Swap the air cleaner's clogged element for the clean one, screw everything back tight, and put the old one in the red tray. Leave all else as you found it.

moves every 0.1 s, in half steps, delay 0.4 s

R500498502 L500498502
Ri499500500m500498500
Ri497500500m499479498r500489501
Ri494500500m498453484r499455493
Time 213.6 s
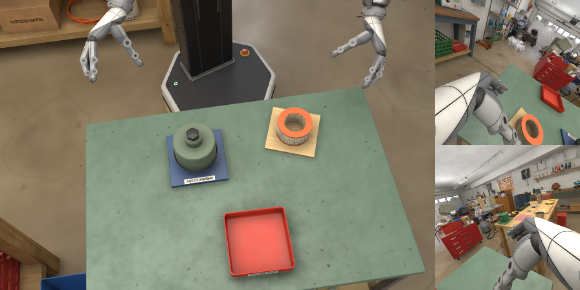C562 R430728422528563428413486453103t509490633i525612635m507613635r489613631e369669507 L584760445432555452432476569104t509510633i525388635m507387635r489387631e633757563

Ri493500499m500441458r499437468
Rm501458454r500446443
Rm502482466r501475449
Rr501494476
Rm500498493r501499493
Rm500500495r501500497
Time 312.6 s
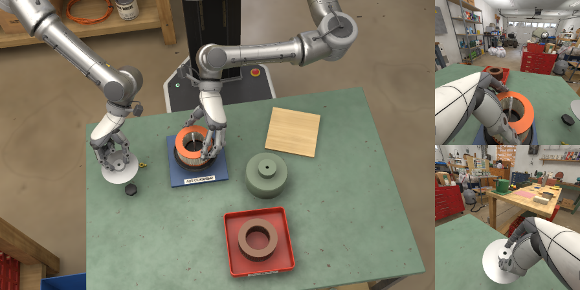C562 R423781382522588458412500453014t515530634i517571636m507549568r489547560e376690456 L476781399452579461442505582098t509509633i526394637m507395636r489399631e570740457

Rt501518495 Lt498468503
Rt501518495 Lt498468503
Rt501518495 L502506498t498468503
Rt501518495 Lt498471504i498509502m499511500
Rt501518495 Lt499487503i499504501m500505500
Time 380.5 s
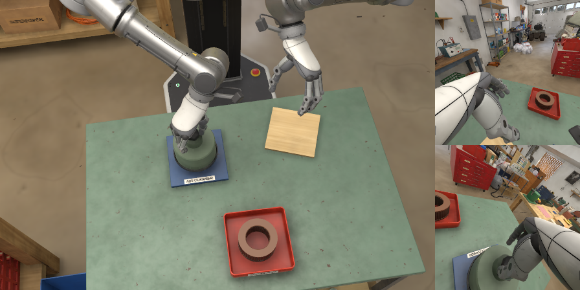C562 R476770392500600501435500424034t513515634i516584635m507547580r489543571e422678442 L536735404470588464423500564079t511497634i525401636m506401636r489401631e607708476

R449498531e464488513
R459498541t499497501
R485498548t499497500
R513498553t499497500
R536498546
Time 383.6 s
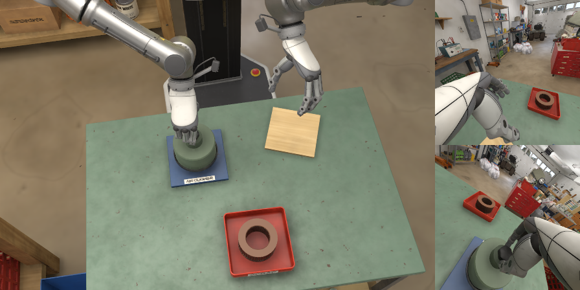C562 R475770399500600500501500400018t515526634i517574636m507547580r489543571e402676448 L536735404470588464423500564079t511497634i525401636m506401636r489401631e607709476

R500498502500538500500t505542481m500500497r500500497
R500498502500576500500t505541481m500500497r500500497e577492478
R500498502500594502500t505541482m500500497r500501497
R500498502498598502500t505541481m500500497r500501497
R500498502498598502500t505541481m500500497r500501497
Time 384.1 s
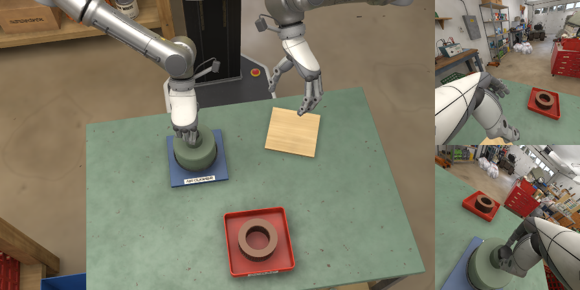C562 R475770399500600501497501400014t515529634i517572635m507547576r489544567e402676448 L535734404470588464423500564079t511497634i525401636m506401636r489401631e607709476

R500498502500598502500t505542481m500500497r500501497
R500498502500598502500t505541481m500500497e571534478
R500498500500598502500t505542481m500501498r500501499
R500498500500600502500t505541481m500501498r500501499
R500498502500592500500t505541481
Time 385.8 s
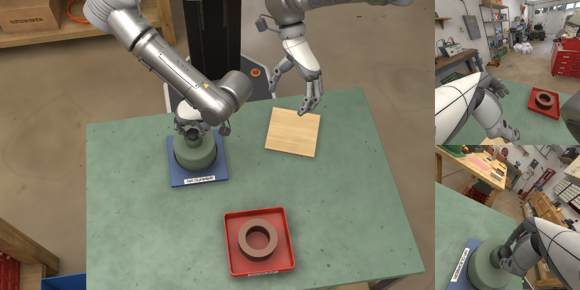C562 R475770399499600500401499516014t515530634i520572635m507548568r489546560e435686438 L536735403470588464423500564079t511497634i525401636m506401636r489401631e607708476

R498496502t500498500i500502500
R498480502t499493500i499506500m500499504r500499503
R496460503500498498500t498490500i498512499m500499506r500499506
R489452508497494496500t498489500i498512499m500500506r500499507
R478456515491490498500t498489500i499512500m500500507r500499506
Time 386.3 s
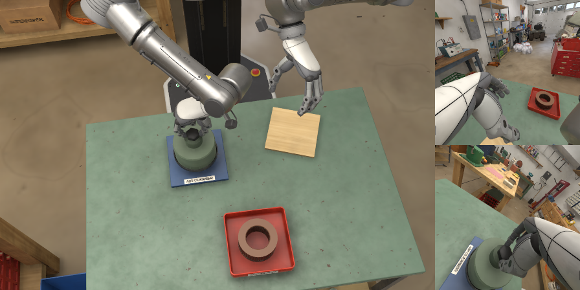C562 R475770399499600500400499497018t515528634i518575636m507548568r489546560e434684439 L536735404470588464423500564079t511497634i525401636m506401636r489401631e607709476

R462464524485484497500t498490500i499510500m500500506r500499505
R449470529480478494500t498489500i500511500m499499505r500499504
R443476532480476494500t499491500i500508500
R441478532480474494500i500504500r500499501
R443478532478474494500m500500501e421466542
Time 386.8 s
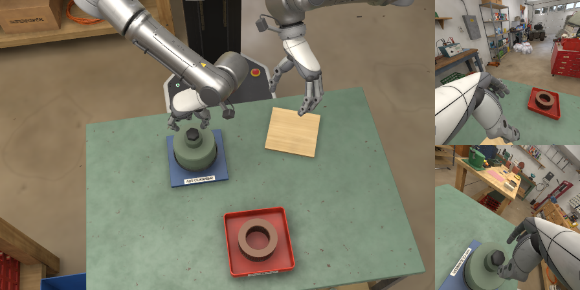C562 R473762400501600497400501494036t513515634i516589635m507548575r489545567e430678442 L536735404470588464423500564079t511497634i525401636m506401636r489401631e607709476

R443480532478476494500i500499500
R443480532478476494500i500499500
R441480532478476494500
R443480532478476494500
R447482531480476494500
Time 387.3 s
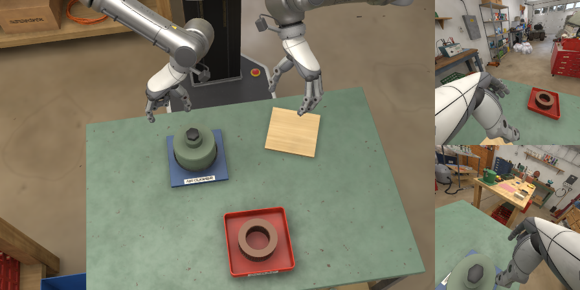C562 R459755407510597480404504471053t511503634i516600635m506547580r489543571e408667451 L536735404470588464424500564079t511497634i525401636m506401636r489401631e607709476

R458486525485480495500
R469490518489486496500
R484492511494494499500
hold
R502498502500500500500
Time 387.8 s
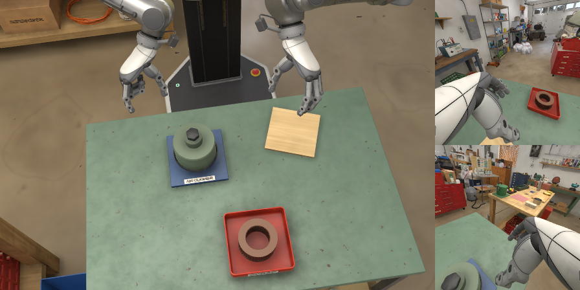C562 R445750414522591464414501450053t511503634i516599635m506547580r489543571e384665466 L535734404470588464424500564079t511497634i525401636m506401636r489401631e607709476

R502500502
hold
hold
hold
hold
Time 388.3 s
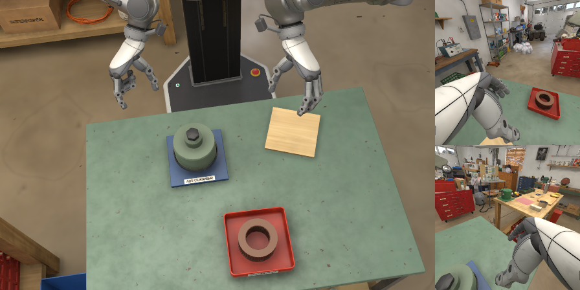C562 R441749416526588461417500444053t511503634i516599635m506547580r489543571e376666471 L536735403470588464423500564079t511497634i525401636m506401636r489401631e607709476

hold
hold
hold
hold
hold
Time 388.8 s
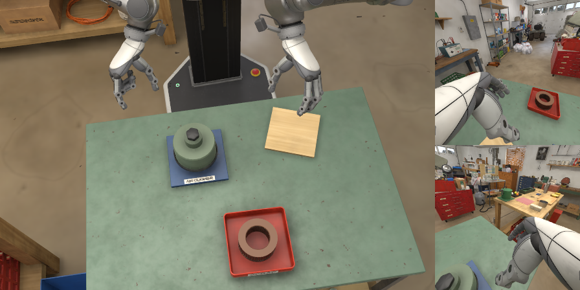C562 R441749416527588461417500444053t511503634i516599635m506547580r489543571e376666471 L535735404470588464423500564079t511497634i525401636m506401636r489401631e607709476

hold
hold
hold
hold
hold
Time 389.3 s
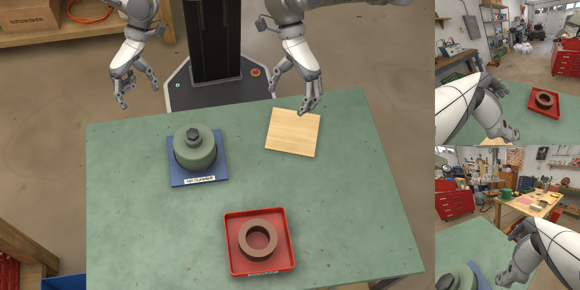C562 R441749416527588461417500444053t511503634i516599635m506547580r489543571e376666471 L535735403470588464423500564079t511497634i525401636m506401636r489401631e607709476

done
